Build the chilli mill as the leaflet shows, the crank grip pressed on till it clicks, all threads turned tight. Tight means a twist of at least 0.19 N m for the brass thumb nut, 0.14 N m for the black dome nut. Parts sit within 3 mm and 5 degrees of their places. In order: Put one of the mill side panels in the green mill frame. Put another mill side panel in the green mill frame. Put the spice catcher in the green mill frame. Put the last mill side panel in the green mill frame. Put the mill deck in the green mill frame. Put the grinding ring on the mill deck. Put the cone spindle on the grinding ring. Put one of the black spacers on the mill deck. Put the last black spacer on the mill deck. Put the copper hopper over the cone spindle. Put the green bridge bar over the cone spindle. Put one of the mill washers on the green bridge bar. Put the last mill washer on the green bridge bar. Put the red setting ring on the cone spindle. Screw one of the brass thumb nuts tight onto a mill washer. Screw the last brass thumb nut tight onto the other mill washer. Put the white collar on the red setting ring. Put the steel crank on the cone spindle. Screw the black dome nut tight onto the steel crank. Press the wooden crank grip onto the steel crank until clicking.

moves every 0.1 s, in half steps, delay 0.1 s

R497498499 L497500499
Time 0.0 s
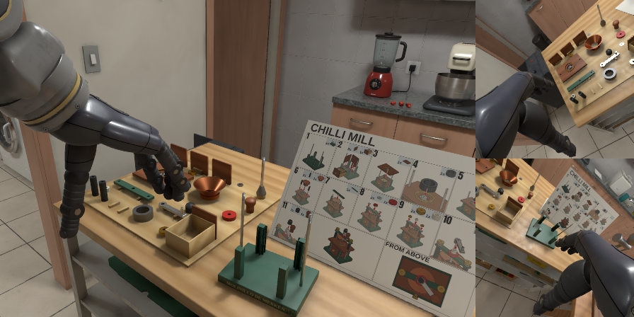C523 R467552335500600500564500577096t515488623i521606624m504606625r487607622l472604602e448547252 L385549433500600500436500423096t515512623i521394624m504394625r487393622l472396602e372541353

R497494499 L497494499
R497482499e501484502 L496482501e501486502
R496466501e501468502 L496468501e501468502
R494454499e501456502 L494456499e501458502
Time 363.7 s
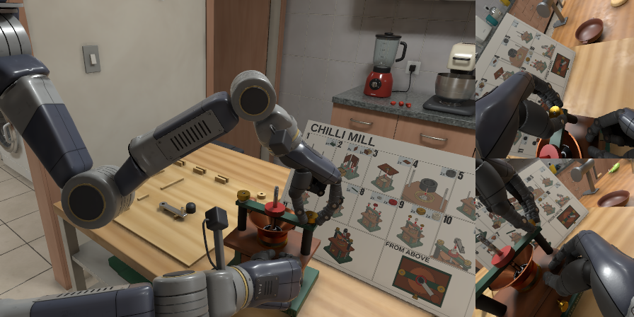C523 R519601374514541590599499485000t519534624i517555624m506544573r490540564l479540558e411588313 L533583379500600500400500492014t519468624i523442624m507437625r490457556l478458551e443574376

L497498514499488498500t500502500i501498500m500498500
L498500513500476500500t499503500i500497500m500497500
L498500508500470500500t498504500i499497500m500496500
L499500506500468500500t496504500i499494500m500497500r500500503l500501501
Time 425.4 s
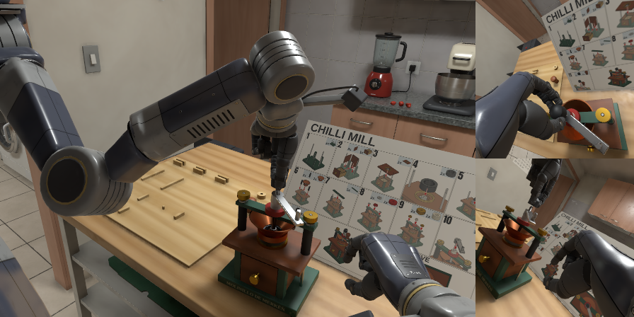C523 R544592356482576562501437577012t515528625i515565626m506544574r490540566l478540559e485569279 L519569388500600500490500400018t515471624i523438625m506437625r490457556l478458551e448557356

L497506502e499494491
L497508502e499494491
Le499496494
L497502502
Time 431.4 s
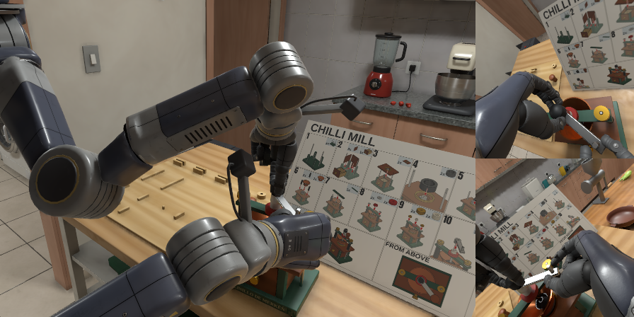C523 R524577370507538592600500492008t515530624i515563625m506544574r490540566l479539560e432593291 L518572388499600500490500400018t515470625i524438625m506437625r490457556l478458551e446557354

Rt500505500
Rt500504500i501496500
Rt500504500i501496500 Lt500485496i498506499
Rt500504500i501496500
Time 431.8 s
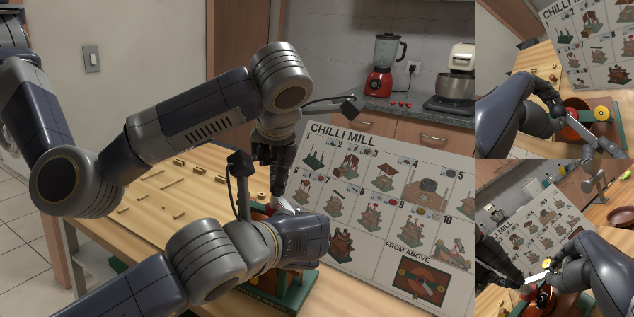C523 R524577370507538592600500492001t515536624i516559625m506544574r490540566l479539560e431593292 L518572388499600500490500400018t516470625i524438625m506437625r490457556l478458551e446557354

Rt500503499i500497499
R498500501t500508497i501492497m500500498r500501498l500501498
Rt501513494i502486494m500500497r500500497l501500497
Rt501513495m500500497l501500497
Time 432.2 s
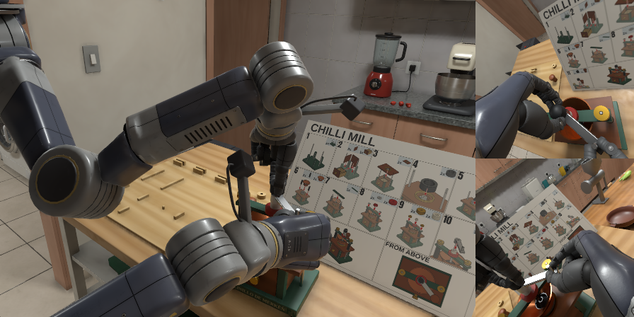C523 R524577369507538592600500492000t516538624i516557625m506544573r490540565l479539559e431593292 L519572388499600500490500400018t515471625i523438625m506437625r490457556l478458551e446557354

Rt500508498i501492498m500500497r500500497l501501497
Rt500508498i501493498m500500497r500500497l501500497
Rm500500497r500500497l500500498
Rm500500497r500500497l500500498
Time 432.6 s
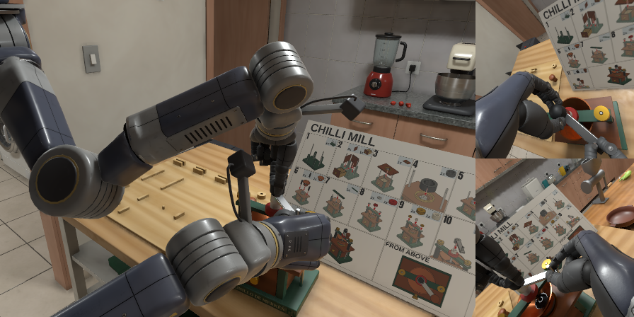C523 R524577369507538592600500492000t516538624i516557625m507544569r490540561l479539555e431593292 L519572388499600500490500400018t515471625i523438625m506437625r490457556l478458551e446557354

hold
R497502502m500500497r500501497l500501498
R497506502
R498508501
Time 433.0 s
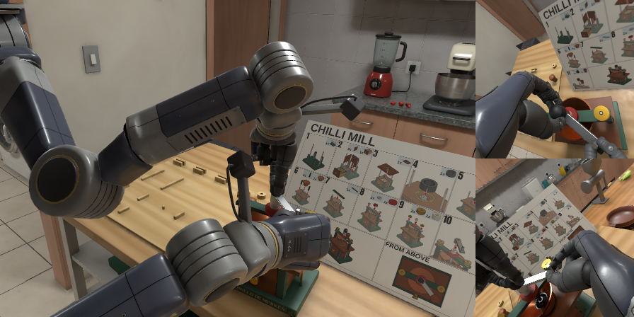C523 R524577369507538592600500492000t516539624i516557625m507544567r490540559l479540553e431593292 L519572388499600500490500400018t515471625i523438625m506437625r490457556l478458551e446557354

R497508502t500510496i502490496m500501497r499501499l500501499
R497506502t499512495i502487495
Rt499514495i502485494r500501499l500501499
Rt500516494i503484493r500501499
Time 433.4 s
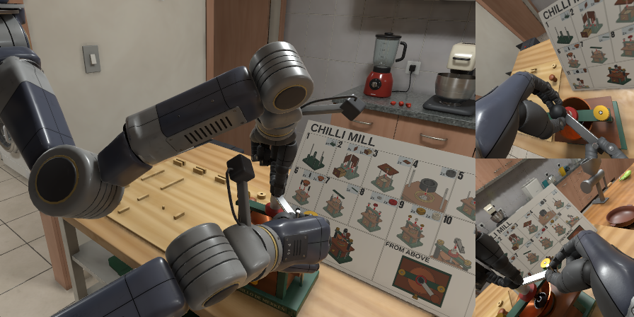C523 R524578369507537593600500492000t517539624i516557625m507545563r490541557l478541551e430593293 L519572388500600500490500400018t515471625i523438625m506437625r490457556l478458551e446557354

Rt500518493i504482492r500502499
Rt500519492i504481492
R498504504 L497502502
R496504505500500500500t497519492 L498504501499506498500
L498504501499542498500
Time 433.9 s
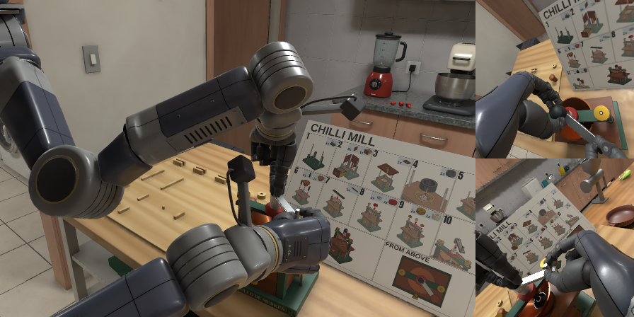C523 R524578369507537593600500492000t519539624i527555625m507545563r490543556l478542551e430593293 L518572388499600500490500400018t515471625i523438625m506437625r490457556l478458551e446557354

R498504504t498519492i490482491 L498504501500582500500
L498504501502600499500t500484495i500505498m501507498
R499506506t501518493i494479490 L498504501502604499500
Ri502480492 L497504502500604500500e482532520
